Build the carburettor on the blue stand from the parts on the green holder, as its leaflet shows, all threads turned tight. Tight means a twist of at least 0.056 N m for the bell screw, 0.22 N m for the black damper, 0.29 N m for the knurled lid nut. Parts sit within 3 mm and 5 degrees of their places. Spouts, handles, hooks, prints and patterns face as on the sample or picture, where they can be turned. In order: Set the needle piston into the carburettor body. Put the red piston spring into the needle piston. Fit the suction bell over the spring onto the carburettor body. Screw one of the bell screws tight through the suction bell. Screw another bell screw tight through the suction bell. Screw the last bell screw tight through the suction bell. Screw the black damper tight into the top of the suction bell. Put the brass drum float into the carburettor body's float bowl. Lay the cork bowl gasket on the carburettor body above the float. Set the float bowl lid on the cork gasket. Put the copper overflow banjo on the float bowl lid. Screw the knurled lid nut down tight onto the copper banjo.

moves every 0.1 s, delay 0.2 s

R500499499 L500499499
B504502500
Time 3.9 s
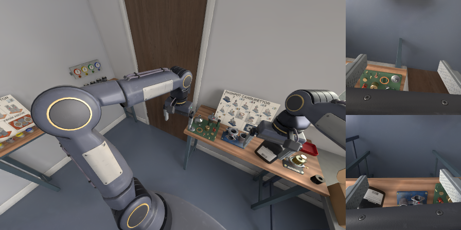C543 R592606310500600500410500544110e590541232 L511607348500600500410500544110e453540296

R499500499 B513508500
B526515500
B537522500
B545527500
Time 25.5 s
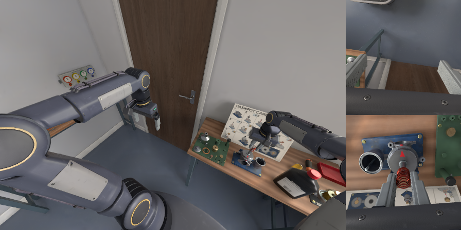C543 R619652339500600500414500551021e606562269 L474607346500600500410500544110e438542276

R499511500
R500503499
R500499499
hold
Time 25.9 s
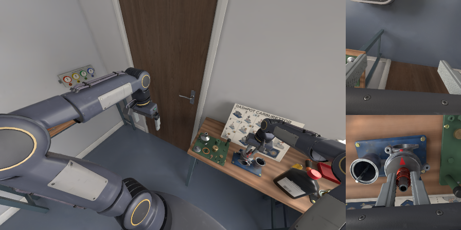C543 R619661339500600500414500551021e608565271 L474607346500600500410500544110e438542276

R500499499500500500514
hold
hold
hold
hold
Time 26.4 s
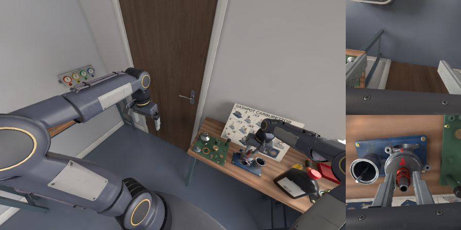C543 R619661339500600500414500551035e608565271 L474607346500600500410500544110e438542276

hold
R499482499
R498464501
R489457506500502500500
R479462514500504500500
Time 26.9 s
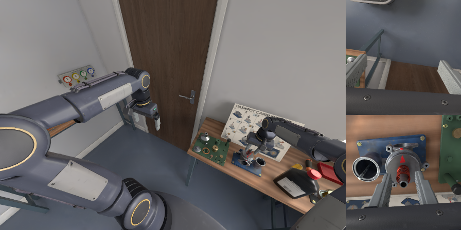C543 R619653339500600500414500551035e606562269 L474607346500600500410500544110e438542276

R468478523500505500500
R461497528500505500500
R458509529500505500500
R457514529500505500500
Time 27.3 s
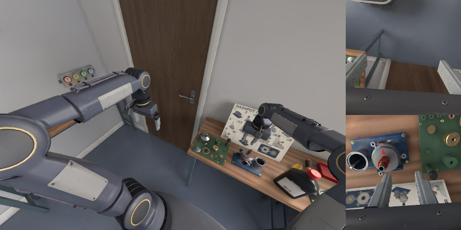C543 R606644349500600500418500557035e599561274 L474607346500600500410500544110e438542276

R457516530500506500500
R459516529501506500500
R458517529501505500500
R459516529501505500500
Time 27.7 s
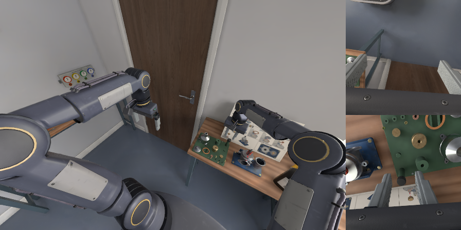C543 R588651362500600500423500564035e590568287 L474607346500600500410500544110e438542276

R459518529501505500500
R461519527500505500500
R470519520500504500500
R480516513501503500500
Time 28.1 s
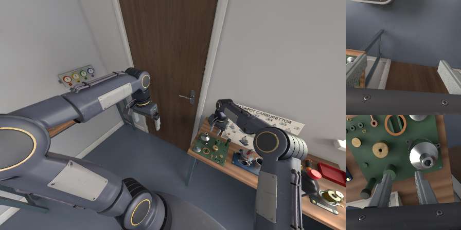C543 R570659375500600500428501570035e578579300 L474607346500600500410500544110e438542276

R491509506
hold
R501499499
hold
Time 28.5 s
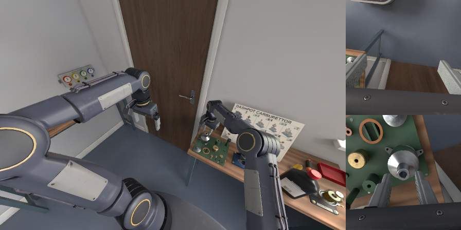C543 R564663379501600500430500571035e573585303 L474607345500600500410500544110e438542276

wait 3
R502499498
hold
R501499499
hold
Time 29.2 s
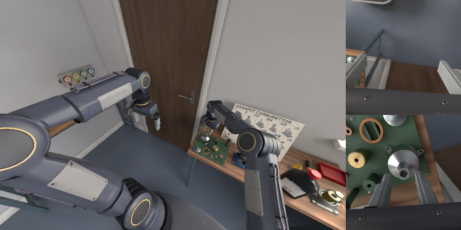C543 R565663379500600500430500571035e574584303 L474607346500600500410500544110e438542276

hold
R500503499
R500508499
R501514499
R501517499
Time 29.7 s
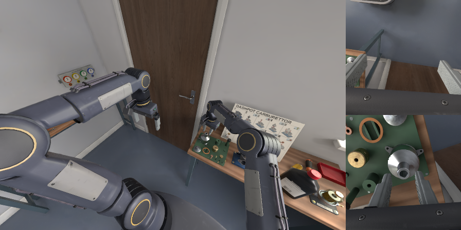C543 R565664379500600500430500571035e574585304 L474607346500600500410500544110e438542276

R500516499
R500511499
R500506498
hold
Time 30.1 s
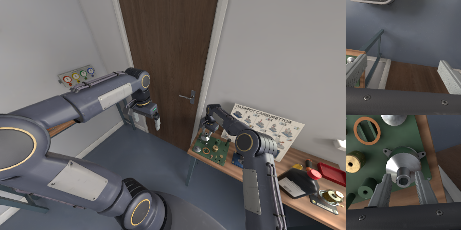C543 R565671379500600500430500571035e574588305 L474607346500600500410500544110e438542276

hold
R501498499500500500482
hold
R500499499
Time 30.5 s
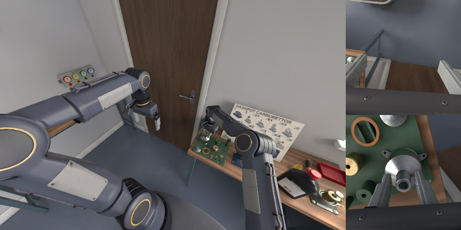C543 R565672379500600500430500571035e574588305 L474607346500600500410500544110e438542276

hold
hold
hold
R500499499500500500494
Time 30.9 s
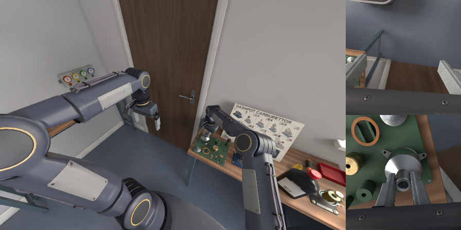C543 R565672379501600500430500571021e574589305 L474607346500600500410500544110e438542276

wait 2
R500497499
R501491498
R505476496e507489494
R510462492500501501500
R519456486500502501500
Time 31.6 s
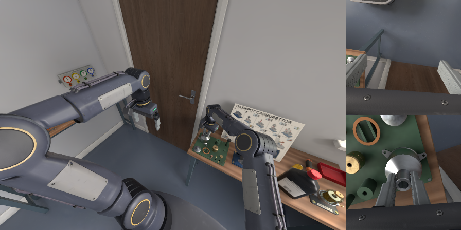C543 R565668378501600500430500571021e575586304 L474607345500600500410500544110e438542276

R526459479500502500500
R532465475500502500500
R535469473
R537473472500502500500
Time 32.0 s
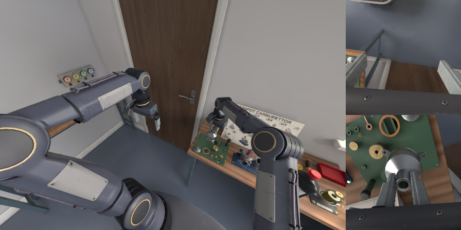C543 R576651371500600500432500573021e582573294 L474607345500600500410500544110e438542276

R539473471
R539474471500502500500
R538475471
R539475471500502500500
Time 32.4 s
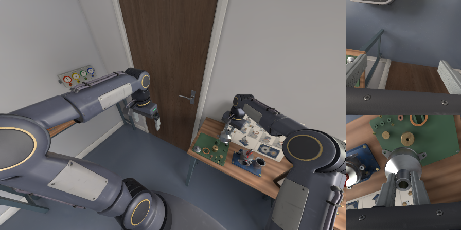C543 R592640359500600501434499575021e591563282 L474607346500600500410500544110e438542276

R539476470
R539481469499501500500
R538489471499502500500
R531507476
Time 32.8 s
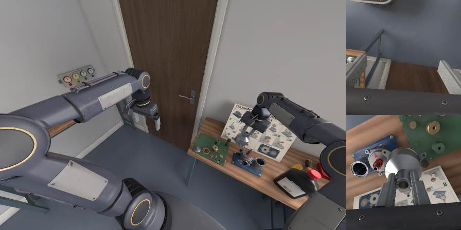C543 R609630346500600500435499576021e597557270 L474607346500600500410500544110e438542276

R520525484500501499500
R510531492500501499500
R503527497e508508503
R500524499
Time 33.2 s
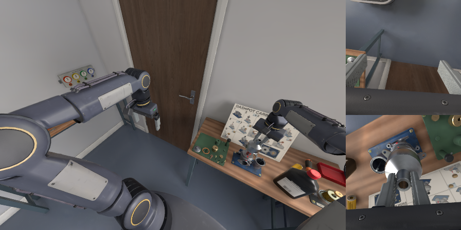C543 R619638339500600500437500578021e601557266 L474607346500600500410500544110e438542276

R500520499
R499511500
R499503499
hold
